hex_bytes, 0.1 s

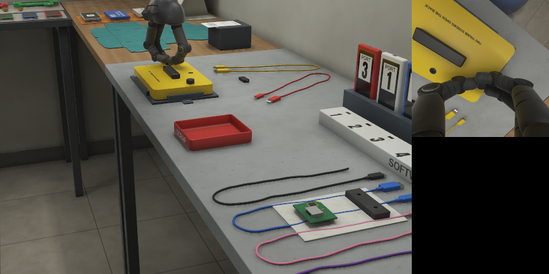R -106 389 1496, 0 100 0, -75 0 66, 2, tips 0 -15 159, 15 -1 154, -15 19 161. Base. Camera 1278, 0 37 93, 100 1 0

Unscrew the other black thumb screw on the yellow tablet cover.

7F87E88097FD7FE5ADFFF800800800800800800800800800800800800
